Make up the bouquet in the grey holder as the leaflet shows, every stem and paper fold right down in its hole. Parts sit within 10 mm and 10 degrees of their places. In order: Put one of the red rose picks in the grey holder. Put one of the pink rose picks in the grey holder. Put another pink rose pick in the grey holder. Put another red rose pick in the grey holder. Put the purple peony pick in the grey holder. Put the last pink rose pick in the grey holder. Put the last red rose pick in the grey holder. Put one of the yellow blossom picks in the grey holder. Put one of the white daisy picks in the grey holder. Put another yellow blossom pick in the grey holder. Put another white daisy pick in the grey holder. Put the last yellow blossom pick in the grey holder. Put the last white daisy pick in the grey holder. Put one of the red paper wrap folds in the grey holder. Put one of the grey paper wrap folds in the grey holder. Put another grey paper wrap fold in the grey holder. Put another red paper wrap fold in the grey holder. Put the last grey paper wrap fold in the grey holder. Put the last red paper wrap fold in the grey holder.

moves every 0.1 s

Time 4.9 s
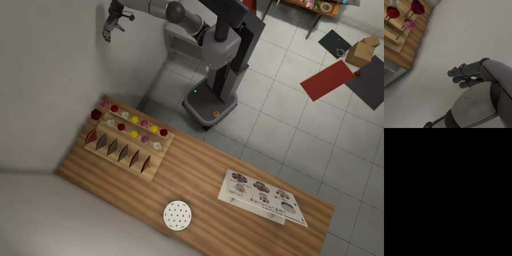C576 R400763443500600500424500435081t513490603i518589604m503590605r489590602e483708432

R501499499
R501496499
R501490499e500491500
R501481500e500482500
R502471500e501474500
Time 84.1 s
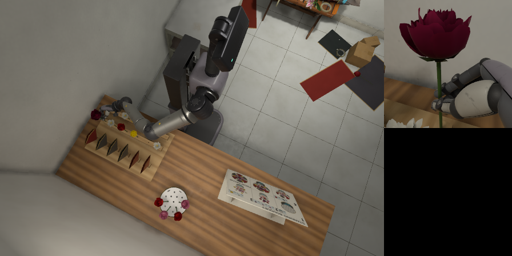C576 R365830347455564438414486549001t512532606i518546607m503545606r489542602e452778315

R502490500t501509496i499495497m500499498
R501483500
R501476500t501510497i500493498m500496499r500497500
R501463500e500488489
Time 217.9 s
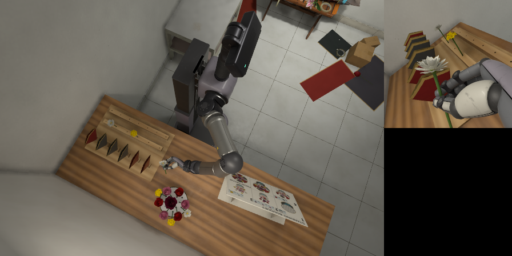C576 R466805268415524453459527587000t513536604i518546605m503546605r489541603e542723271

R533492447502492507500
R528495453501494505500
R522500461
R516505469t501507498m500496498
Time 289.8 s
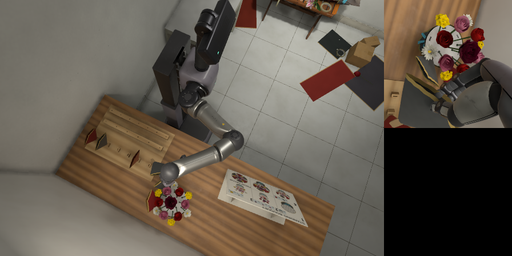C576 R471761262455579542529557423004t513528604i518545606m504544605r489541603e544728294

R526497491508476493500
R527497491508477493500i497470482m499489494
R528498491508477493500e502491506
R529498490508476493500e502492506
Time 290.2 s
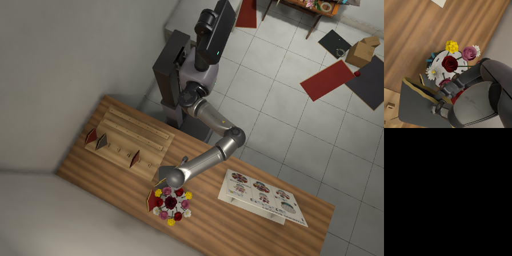C576 R480761258451579537551560439004t511527604i518543606m507544605r489543603e545725297

R529498490507476493500i497473483m498490494r503490495e502494505
R530499489507476493500
R531499488507476493500
R533499487507476493500t503541475i497475484r501490494
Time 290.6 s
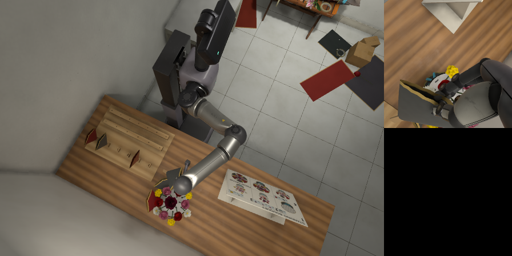C576 R489761254448580530569560460004t509526604i518542605m507544605r491544604e546723298

R535499486506476493500e498484508
R537500485506476493500e497485507
R540501483505476493500t506542475i497476485e495483506
R544502480505476493500e493485503
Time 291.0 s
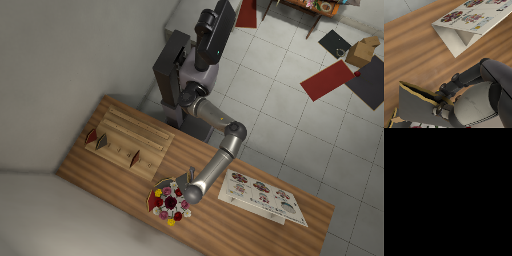C576 R501761249447582522581556484004t509526604i518542605m507544605r490545603e545718300

R547504477505476493500
R551508472505476493500
R552514468505476493500
R548523463504479494500t507542475i497476486m497489494r501490494e486520476
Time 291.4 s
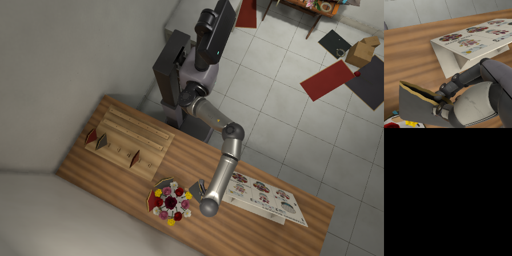C576 R517764239448585513586551510004t509526604i518542605m507544605r490545603e542717299

R540532462503483495500e483528471
R525541464501489496500e482534469
R510548468
R496550476t507542474i497474484m500490494r501492496
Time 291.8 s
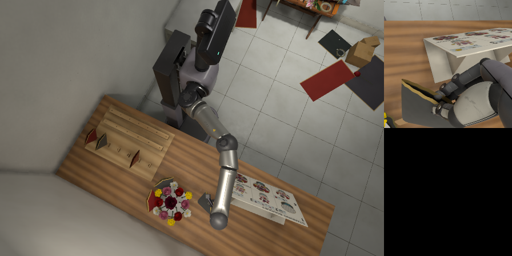C576 R525777227450586508585547522004t510527604i518543606m504544605r490544602e537726290

R487549484
R484543492
R484536496t507542474m502491495r501493496
R486527499
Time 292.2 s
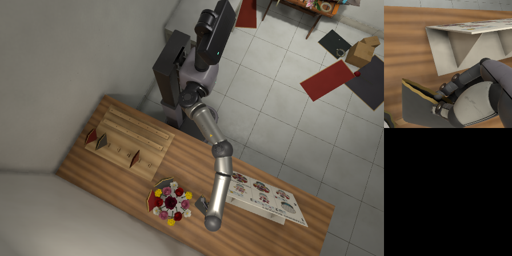C576 R520791224450586508586547522004t511527604i518543606m502544605r490543602e534733285

R488519501
R492511501
hold
hold
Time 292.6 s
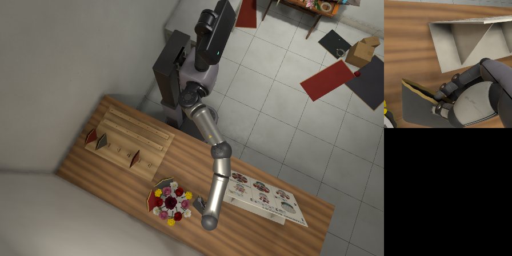C576 R518795224451587508586547521004t511527604i518543606m502544605r490543602e533735284

hold
hold
hold
R499499502t508542474r500494497
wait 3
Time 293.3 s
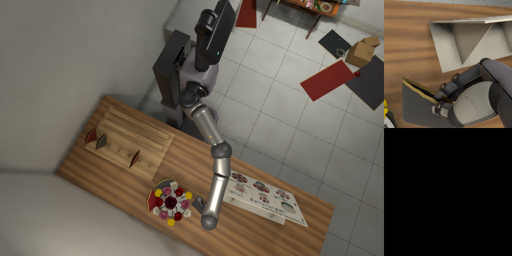C576 R518795224450587508586547521004t512527604i518544606m502544605r489543601e533735284

R492497505
R487495508e503498502
R487495508
R491497506
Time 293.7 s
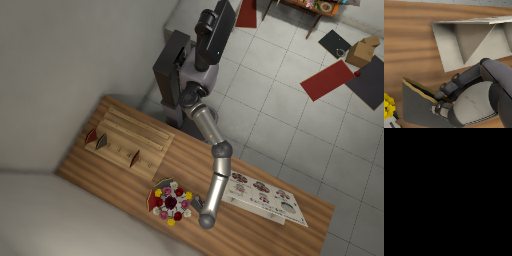C576 R515794225451587508586547521004t512527604i518544606m502544605r489543601e534734285

R494501503
R495504501500500501500
R494507501
R493508500
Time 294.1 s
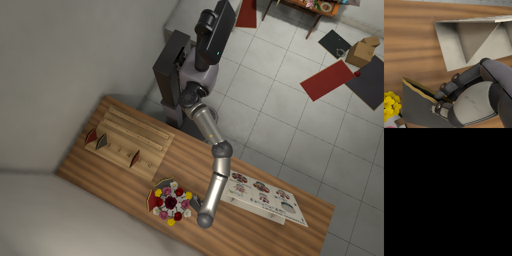C576 R513795225450586508585547521004t512527604i518544606m502544605r489543601e534735284

R492510499
R490512497
R487515496i497472483m502491495r501496499
R486516495i497470481r501498499
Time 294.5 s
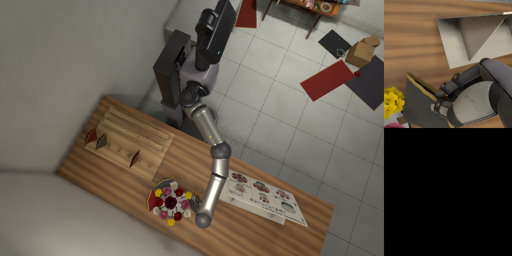C576 R511798225450586508585548521004t515528604i518545606m503543604r490541600e531737283

R489513496
R492509497
R494506499
hold
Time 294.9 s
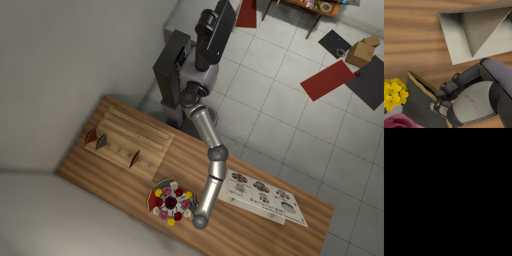C576 R508802223450586508585547521004t515528604i518545606m504543604r490541600e529739281

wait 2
Rt503540474r500499500
hold
Rt501533482i498476487m500493496r500499500
R498499501t500512496i499491497m500497499r500500499
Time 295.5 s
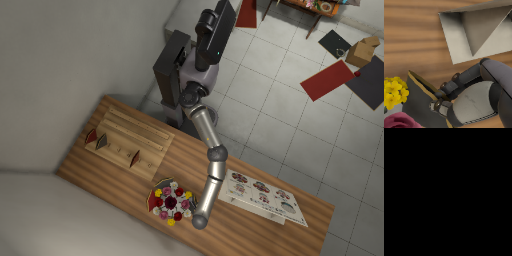C576 R508802223450586508585547521004t515528604i518546606m504544605r490541601e529739281

Rt500499500i500501500m500501500r500501500
R499498501t500498500i500502500m500502500r500502500
R501497501t500497500i500503500m500503500r500504500
R504493501t500497500i500504500m500504500r500505500
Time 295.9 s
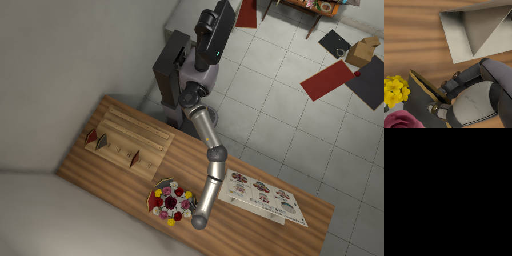C576 R508802223450586508585548521010t515525604i518549607m504546605r490543600e529739281

R507488501t498489500i500514498m500513500r500513501
R512479500i500514498m500514500r500517502
R514472500t498494500i500510499m499512500
R510469503499502501500e506487505
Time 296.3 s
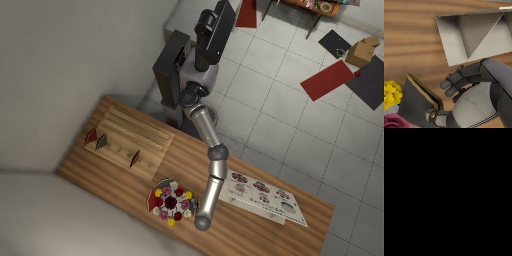C576 R511796222450586508585548521033t514516604i518562605m504560605r490560602e529736282

R501471509499505503500t499501500r500504500e511487508
R487476517498509505500e516486512
R475481525496512507500e520484515
R464484531495516509500e521485517
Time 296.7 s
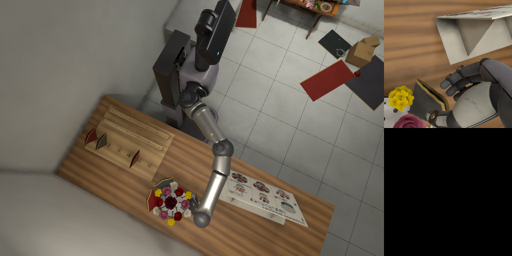C576 R507788227446584510584553512033t513517604i518562605m503561605r490562602e534732286

R458487534494519511500e521490517
R457489534494521512500e518495514
R458490531494522513500e515499511
R462491528494522513500e513502509
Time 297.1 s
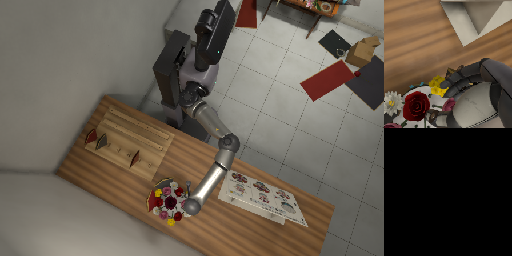C576 R493785238439577518577563489032t513517604i518562605m503561605r490562602e540729291

R464492525494522513500e510504506
R467492523493522513500e510508505
R469492521493523512500
R471492519493523512500
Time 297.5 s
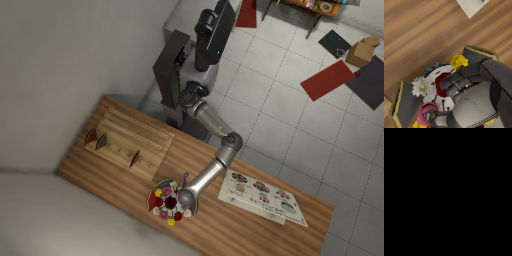C576 R483782245435571528563571467032t513517604i518562605m503561605r490562602e544731293

R472493517494523512500
R473493516494523512500
R474493516494523512500
R475493516493523511500e501514497
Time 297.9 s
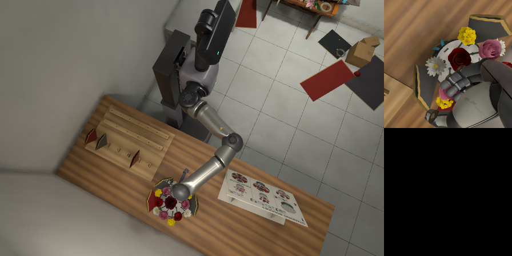C576 R474780250435565540543575449032t513517604i518562605m503561605r490562602e545733293

R476493515493523511500e500516496
R476494515494523511500e499517495
R476494514494523511500e497516494
R477494514494523511500e495516493
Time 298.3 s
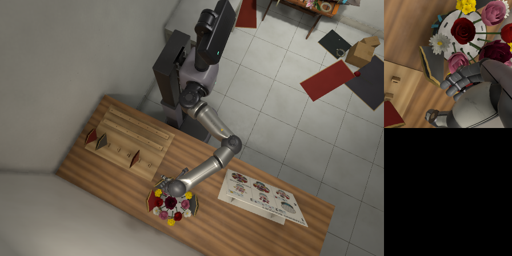C576 R466778255439560552519574436032t513517604i518562605m503561605r490562602e544738291

R477494513494523511500
R477494514494523511500
R477494514494523511500
R477494513494523511500
